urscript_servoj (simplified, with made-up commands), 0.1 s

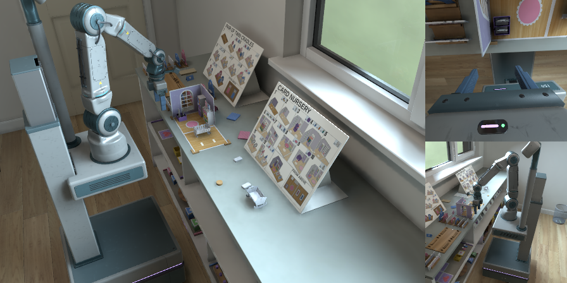R joints -23 0 2 137 1 44 25, 332 132 819, -2 1 -100, -1 -100 -1, 78. Torso joints 342. Base. Camera -83 -1432 1710, 32 76 -57, 91 -42 -5
servoj([-0.4005, 0.0021, 0.0386, 2.3886, 0.0260, 0.7607, 0.4342])
rq_move(74)
set_torso([0.342])
set_base([0.000, 0.000, 0.0000])

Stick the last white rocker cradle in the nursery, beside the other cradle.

servoj([-0.3094, -0.0228, -0.0454, 2.4130, 0.0095, 0.7659, 0.2799])
set_base([0.000, 0.000, 0.0002])
